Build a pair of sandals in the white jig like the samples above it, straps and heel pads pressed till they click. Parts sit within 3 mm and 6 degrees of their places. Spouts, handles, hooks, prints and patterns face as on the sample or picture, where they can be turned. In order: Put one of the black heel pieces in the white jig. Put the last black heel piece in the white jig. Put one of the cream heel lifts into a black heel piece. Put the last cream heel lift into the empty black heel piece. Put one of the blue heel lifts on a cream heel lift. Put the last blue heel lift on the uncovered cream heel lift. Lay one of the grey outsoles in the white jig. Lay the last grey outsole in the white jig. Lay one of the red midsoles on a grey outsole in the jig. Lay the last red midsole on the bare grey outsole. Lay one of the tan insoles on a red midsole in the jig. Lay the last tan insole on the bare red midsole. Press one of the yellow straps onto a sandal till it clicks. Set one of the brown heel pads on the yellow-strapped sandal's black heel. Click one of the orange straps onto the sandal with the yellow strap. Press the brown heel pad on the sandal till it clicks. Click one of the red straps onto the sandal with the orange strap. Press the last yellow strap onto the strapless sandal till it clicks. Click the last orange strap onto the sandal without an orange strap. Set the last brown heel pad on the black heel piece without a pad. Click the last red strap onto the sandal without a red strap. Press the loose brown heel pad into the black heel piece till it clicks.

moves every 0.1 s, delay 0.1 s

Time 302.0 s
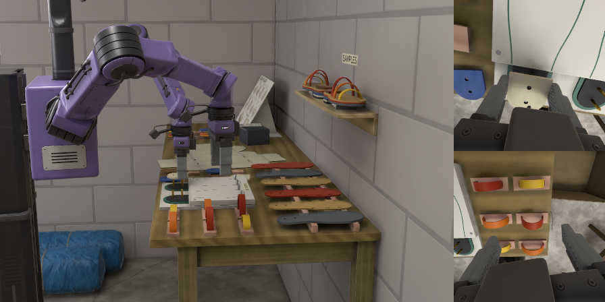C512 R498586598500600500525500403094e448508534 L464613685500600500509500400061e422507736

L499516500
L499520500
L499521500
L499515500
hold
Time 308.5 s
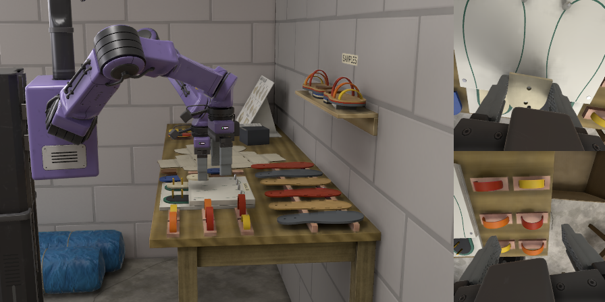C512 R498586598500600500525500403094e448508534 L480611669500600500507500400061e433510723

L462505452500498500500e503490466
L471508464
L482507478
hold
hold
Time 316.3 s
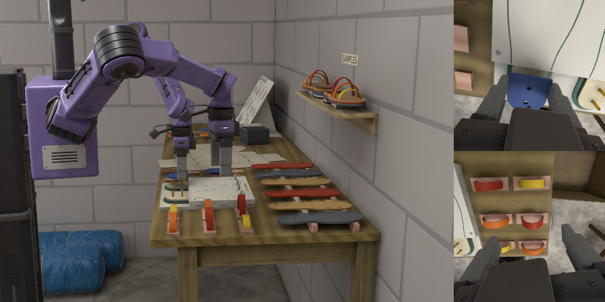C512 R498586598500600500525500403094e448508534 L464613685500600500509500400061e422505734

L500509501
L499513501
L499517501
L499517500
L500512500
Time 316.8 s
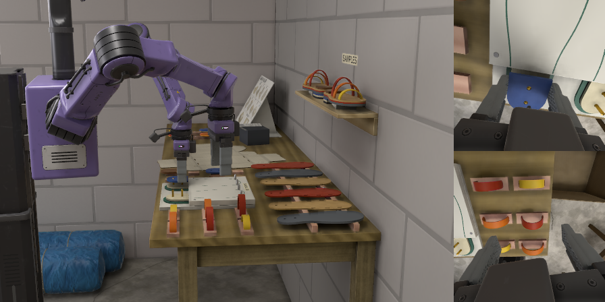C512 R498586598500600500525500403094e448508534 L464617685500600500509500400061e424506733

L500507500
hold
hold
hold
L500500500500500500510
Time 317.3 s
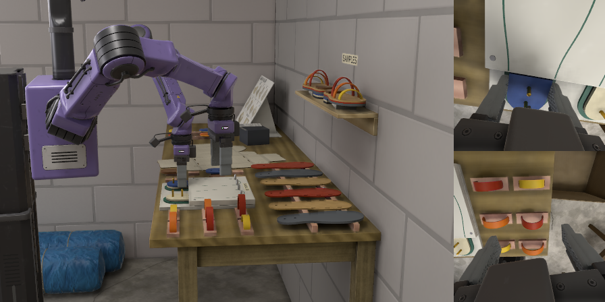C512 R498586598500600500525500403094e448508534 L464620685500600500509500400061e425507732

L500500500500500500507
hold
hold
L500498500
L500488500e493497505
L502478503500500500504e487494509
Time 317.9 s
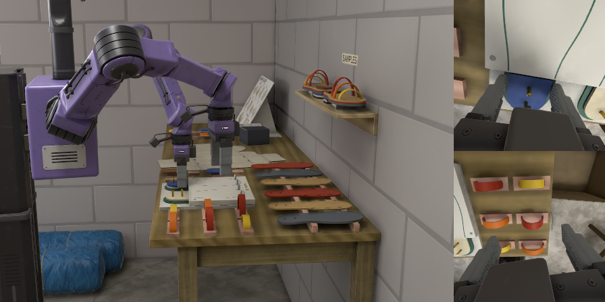C512 R498586598500600500525500403094e448508534 L464620685500600500509500400068e425507732

L509472518e481496518
L518474535e478500526
L527484551e481509530
L532495561e486516530
L535503565e491521528
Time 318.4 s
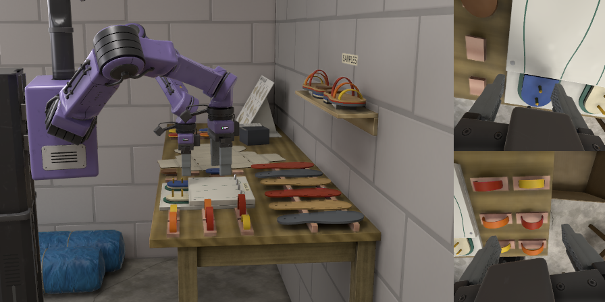C512 R498586598500600500525500403094e448508534 L468611693500600500509500400072e419506739

L535506566e494523524
L535508567e497524521
L535508567e500524517
L536508568e503525514
L535509565e506525511
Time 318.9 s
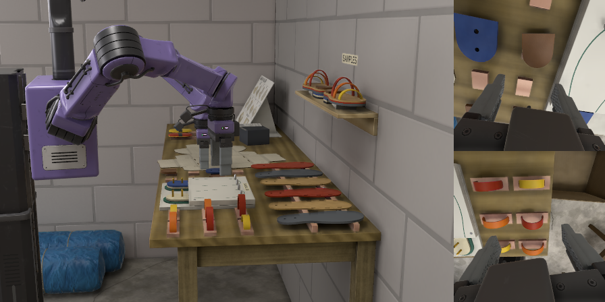C512 R498586598500600500525500403094e448508534 L481613719499600499509499400072e416515749

L529511555
L522512542
L513510526
hold
hold
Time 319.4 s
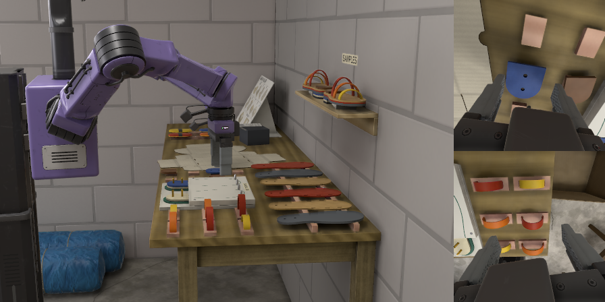C512 R498586599500600500525500403094e448508534 L492617739499600499509499400072e418523752

L501500501
hold
hold
L501507500
L501514499
L501517499
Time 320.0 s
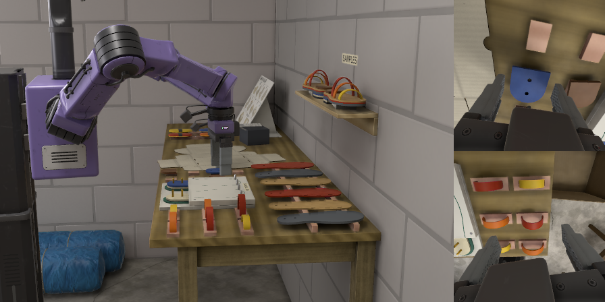C512 R498586598500600500525500403094e448508534 L492618740500600500509500400072e419524752

L500515500
L500510500
hold
hold
hold
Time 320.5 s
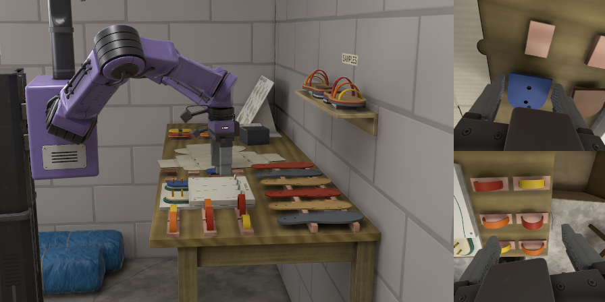C512 R498586598500600500525500403094e448508534 L493623740500600500509500400072e421526752

L500501500500500500476
hold
hold
hold
hold
hold
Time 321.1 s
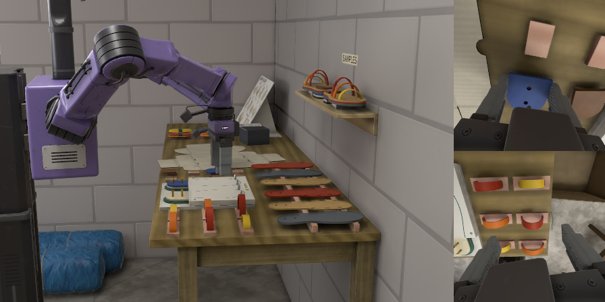C512 R498586598500600500525500403094e448508534 L493623740500600500509500400061e421526752

L500489500
L499478497
L495469483e490483499
L489467466e490478496
L484475450e495477491
L481484440e501478486
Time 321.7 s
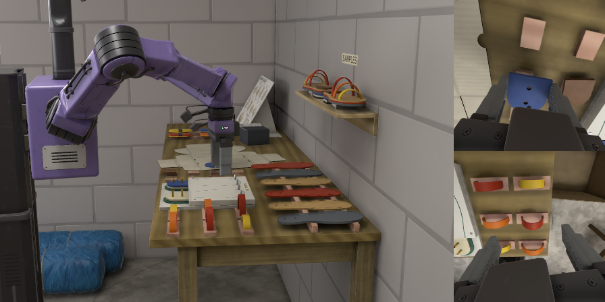C512 R498586599500600500525500403094e448508534 L492616736500600500509500400061e418522751

L479493435e506480482
L479497433e509481479
L478499432e511482476
L478499431500501500500e514483472
L478499431e515484469
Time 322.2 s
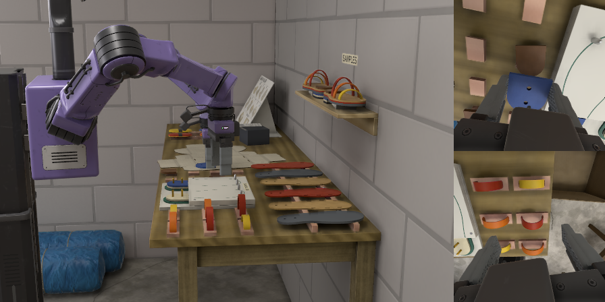C512 R498586598500600500525500403094e448508534 L485612712500600500510500400061e420514744

L478499431e516485466
L478499432e516486464
L478499432e516488461
L478499432e516489459
L478499432e515491456
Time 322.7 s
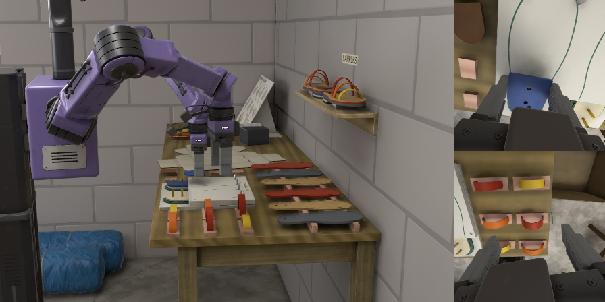C512 R498586598500600500525500403094e448508534 L477611685500600501509501400061e427507731

L478499432e514492454
L479500434e513495453
L482503444e511498459
L486506457e509501467
L491507474e506503480
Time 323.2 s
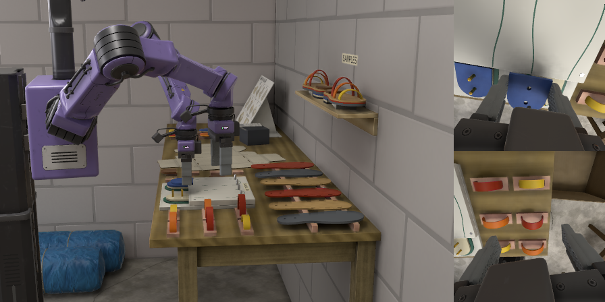C512 R498586598500600500525500403094e448508534 L469611659500600501509501400061e432504713

L495504487
L498502495
hold
hold
hold
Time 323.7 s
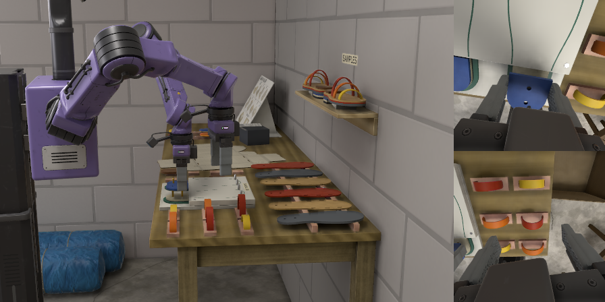C512 R498586598500600500525500403094e448508534 L467613652500600500509500400061e434505708

L500502500
L500505501500499500500
L500509501
L499513500
L499516500
L500517500
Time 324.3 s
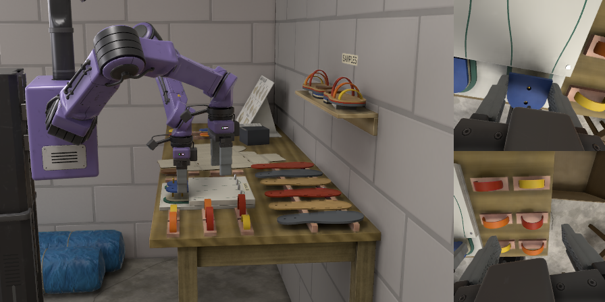C512 R498586598500600500525500403094e448508534 L467615652500600500510500400061e435506707

L500513500
hold
hold
hold
hold
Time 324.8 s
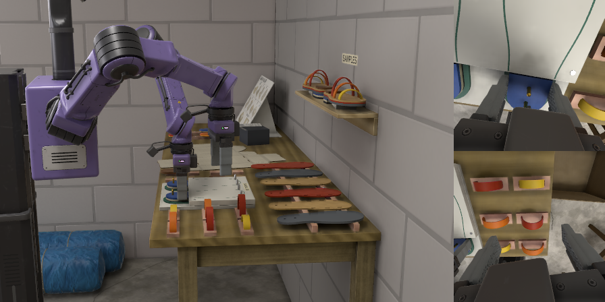C512 R498586598500600500525500403094e448508534 L467620652500600500510500400061e436508706

L500500500500500500510
L500500500500500500507
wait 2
L502495503
L505487508
L513482521e494497523
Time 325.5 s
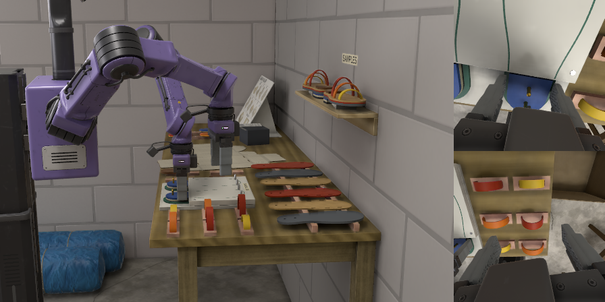C512 R498586598500600500525500403094e448508534 L467620652500600500510500400068e436508706

L524483537e493500535
L534487552500499500500e494506542
L540492561e494510544
L542495565500498500500e494513542
L542495566e494515538
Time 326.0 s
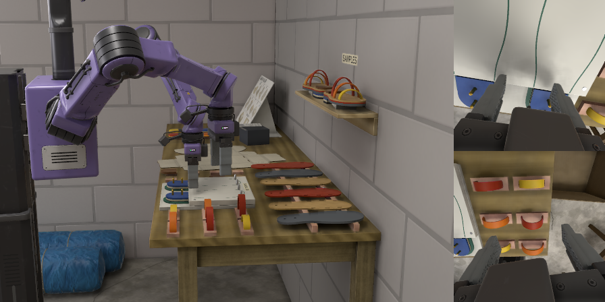C512 R498586598500600500525500403094e448508534 L476614666500600500510500401068e434508718

L542495567e495516534
L542495567501498500500e496518530
L543495567
L543496567
L543496567500498500500
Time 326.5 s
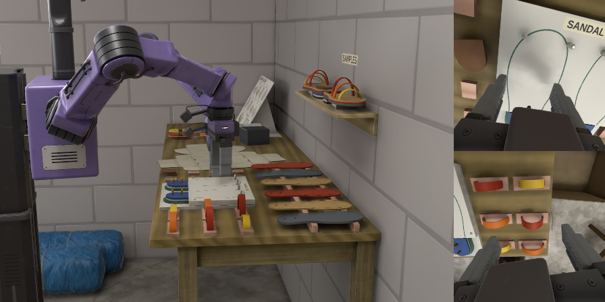C512 R498586598500600500525500403094e448508534 L492612692500600500512500401068e432515732

L543496566
L538498560
L531502549e507522506
L521504534e506518504
L512504518e504512502
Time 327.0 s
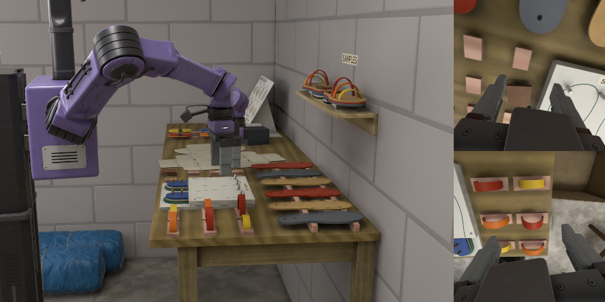C512 R498586598500600500525500403094e448508534 L507611717499600499514499401068e433523737

hold
hold
hold
hold
L500500500 B504500499
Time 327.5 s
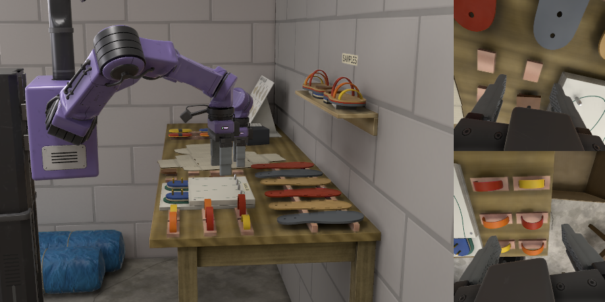C512 R498586598500600500525500403094e448508534 L510612721500600500514500401068e434526737

B517500495
B533500490
B545499484
B549499482
B545499485
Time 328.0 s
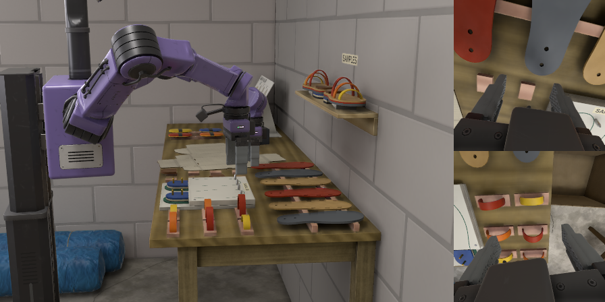C512 R511586599500600500523500403094e458508536 L526612722500600500511500401068e447526739

B533499490
B516499494
hold
hold
hold
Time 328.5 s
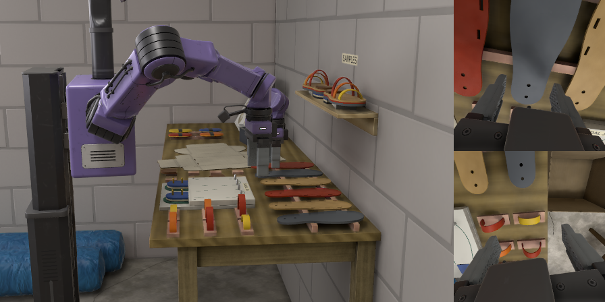C512 R521586598500600500520500402094e468508536 L540612720500600500509500400068e465526740

hold
hold
hold
hold
hold
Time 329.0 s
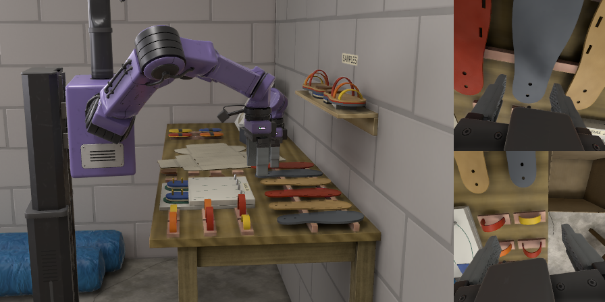C512 R521586598500600500520500402094e468508537 L539612721500600500509500400068e464526740

hold
hold
R508506501 L521508500500500500519 B500500500
R517512502500500500493 L538514500
R531522504500502500500 L538514499
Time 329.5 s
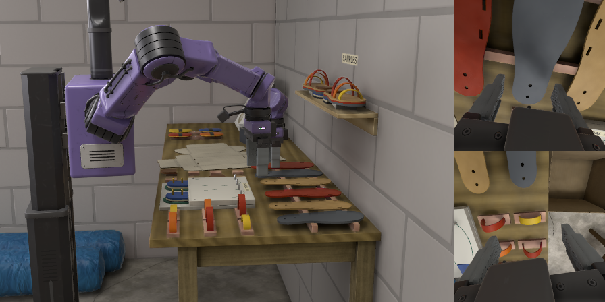C512 R522586599500600500520500402094e469508537 L542613721500600500509500400087e464527740

R543531504500503500500
R550535505500504500500e537514527 L511505499
R551536506500505500500e539519529
R552537507500505499500e539523531
R553539506500505499500e538526532
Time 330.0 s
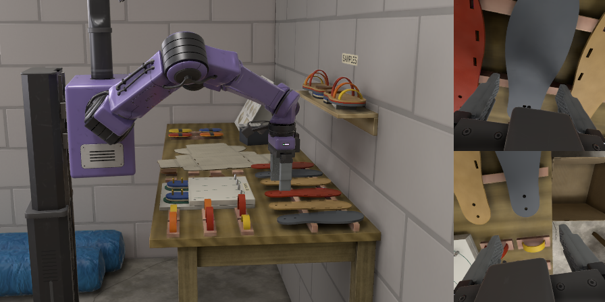C512 R538598601499600500516500401087e480512546 L550616721500600500509500400087e471535732

R554540506500505499500e536529533
R552539506500505499500e533531534
R544534506e527531529
R533529504
R520519503
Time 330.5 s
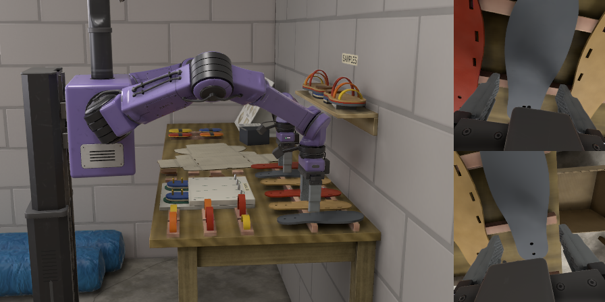C512 R558613604499600500510500400087e494523559 L550616721500600500509500400087e471535732

hold
hold
hold
hold
hold
R501505500
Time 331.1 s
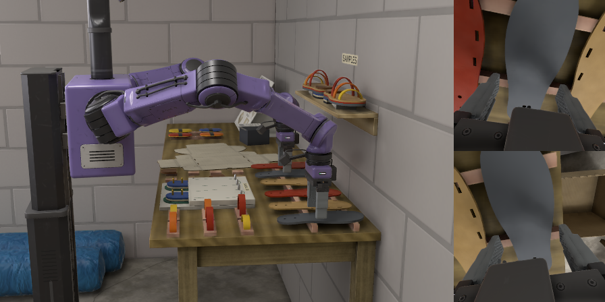C512 R561616604500600500509500400087e497527562 L550616721500600500509500400087e471535732

R501510500
R501512500
R501512500
hold
R500505500
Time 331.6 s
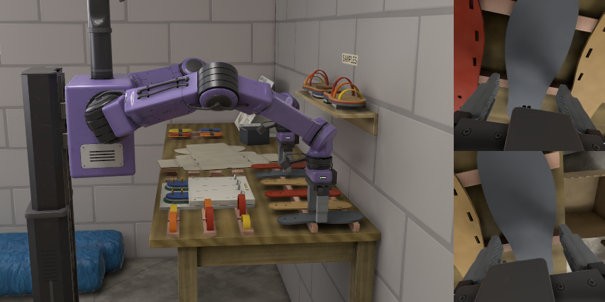C512 R561619604500600500510500400087e497529563 L550616721500600500509500400087e471535732

hold
hold
hold
R500500500500500500485
hold
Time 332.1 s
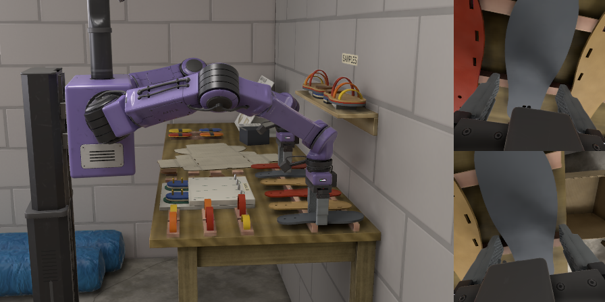C512 R562621604500600500510500400087e498529563 L550616721500600500509500400087e471535732

hold
hold
hold
hold
R497489500
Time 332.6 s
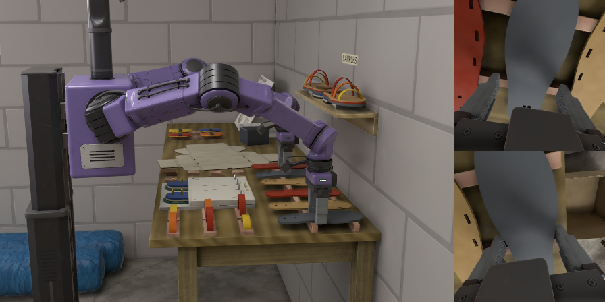C512 R562621604500600500510500400077e498529564 L550616721500600500509500400087e471535732

R493477501
R482463506
R470456514e483469488
R456464524
R446477533
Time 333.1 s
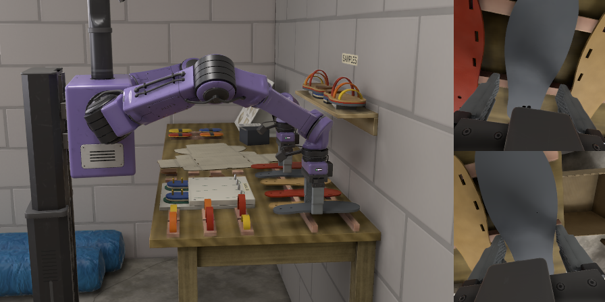C512 R558612606501600500509500400077e495523561 L550616721500600500509500400087e471535732

R439489539
R437496542e488475507
R435498543e490478511
R435499543e491479515
R435499543e492479520
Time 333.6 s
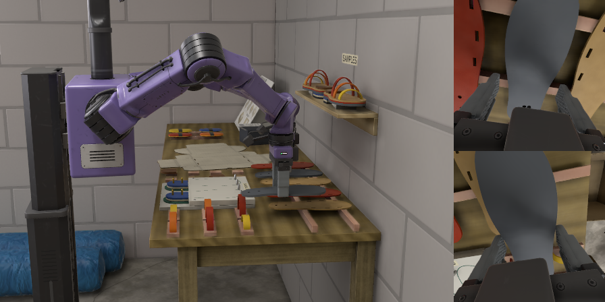C512 R535606619501600500509500400077e489512561 L550616721500600500509500400087e471535732

R435500542e492479524
R435500542e493480528
R435500542e492481532
R436500543e491482536
R436500543e490483540
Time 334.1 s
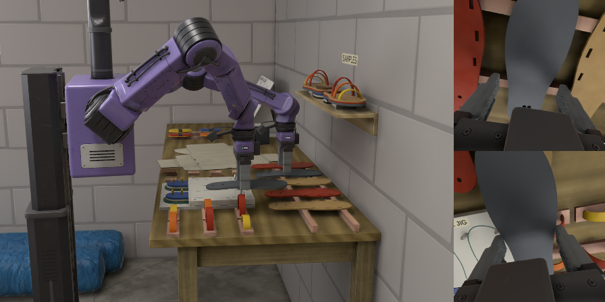C512 R510606635501600500509500400077e485503571 L550616721500600500509500400087e471535732

R436501543e490485543
R438504541
R450512532
R466519522
R481517512
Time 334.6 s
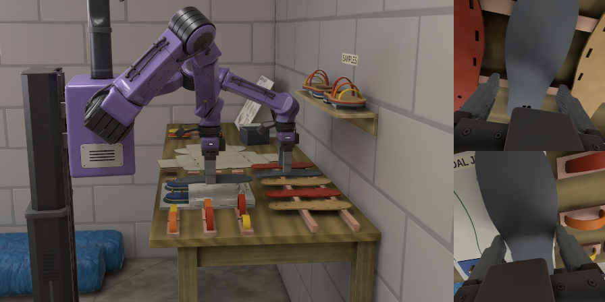C512 R486607651501600499509499400077e481498587 L550616721500600500509500400087e471535732

hold
R497504502
hold
hold
hold
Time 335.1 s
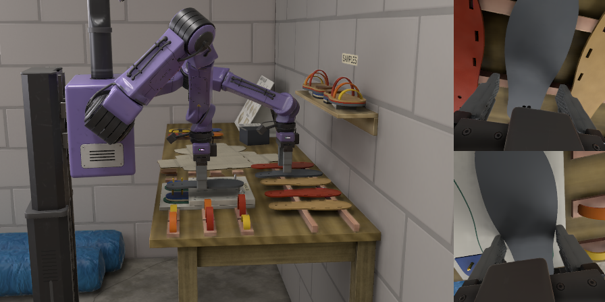C512 R482612653500600500509500400077e481498593 L550616721500600500509500400087e471535732

R500502500 L502505500
R500506500 L503510500
R500513500 L503513500
R500518500 L502511500
R500519500e506509510 L501508501
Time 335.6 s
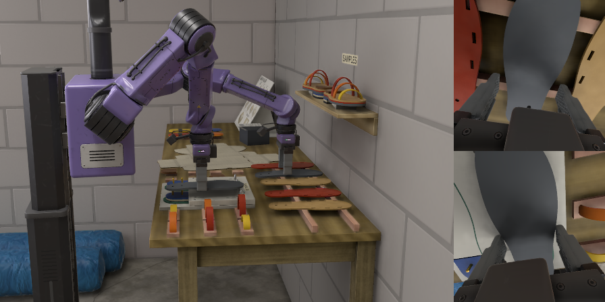C512 R482613653500600500509500400077e481499594 L551618721500600500509500400087e472537731

R500516500 L500505500
hold
hold
hold
hold
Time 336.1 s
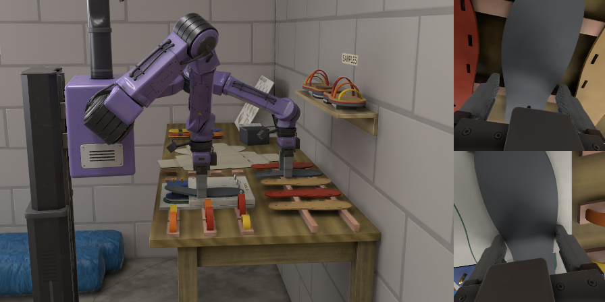C512 R481619654500600500510500400077e483501597 L551620721500600500509500400087e472538731

R501502499
hold
hold
R500501499
R499501498
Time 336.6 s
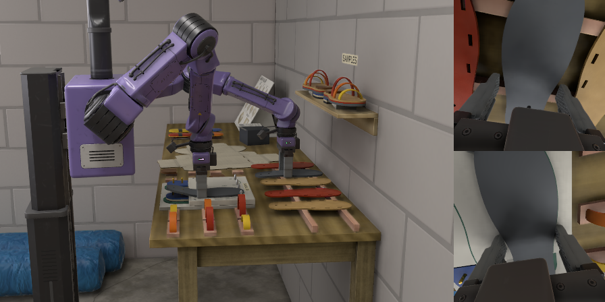C512 R481619654500600500510500400077e483501597 L551621721500600500509500400087e472538731

hold
L500500500
R499501499
hold
hold
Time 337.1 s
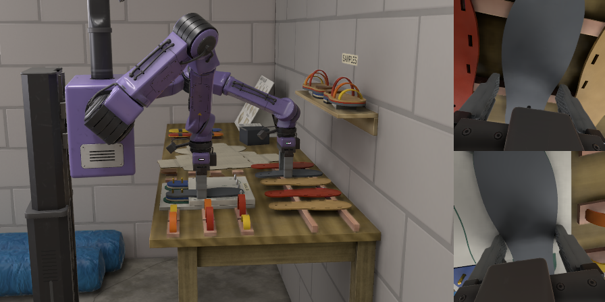C512 R481619653500600500510500400077e482501597 L551621721500600500509500400087e472538731

R499501499500500501510 L500500500500500500485
R499501499500500501506
hold
hold
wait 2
R502490500 L499489499
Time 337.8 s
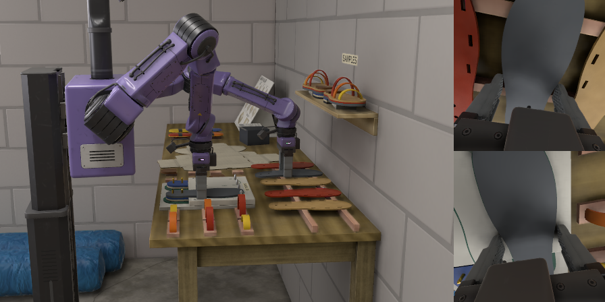C512 R481619653500600500510500400082e483501597 L551621721500600500509500400077e472538731

R508481501 L496479498
R526476503 L482472492e486471515
R545479505 L464473484e478461523
R561487506 L450480477e472457526
R570493507 L441488474500500500500e470459524
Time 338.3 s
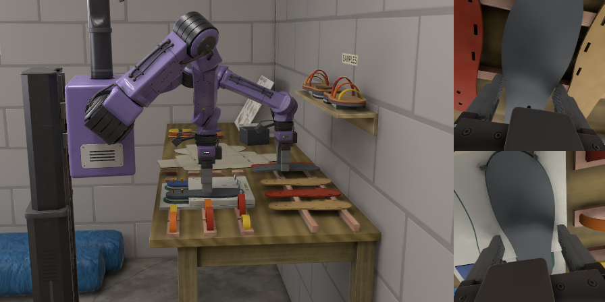C512 R487613654500600500510500400083e483501593 L547614719500600500509500400077e469531734

R573498507 L437494472e471463519
R574500507 L435497471e472467515
R574500507 L434498471e474470511
R574500507500501499500 L434498471e475472508
R575500507 L435498471e477474505
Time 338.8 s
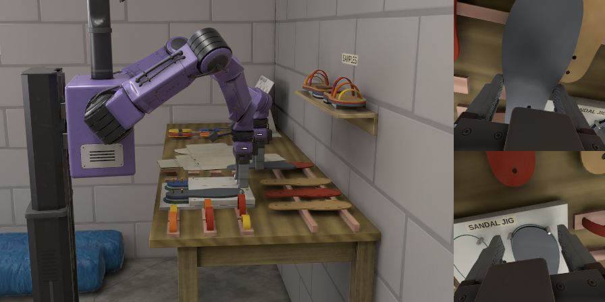C512 R515612658499600500510500400083e492511591 L524611708501600500509500400077e457516742

R575501508 L435498471e478475502
R575502508 L435498471e479476499
R572504508 L434499471e481477496
R557510506 L434499471e482478493
R540515504 L436500472e485479491
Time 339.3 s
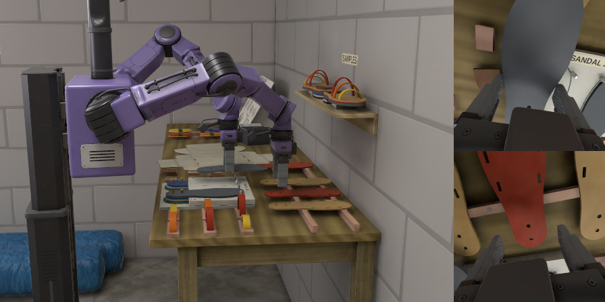C512 R544612661499600500509500400083e498527598 L499610696501600500509500400077e449506742

R522514503 L446503477e490483489
L459505482e495488489
L475506489e499494492
L487504494
hold
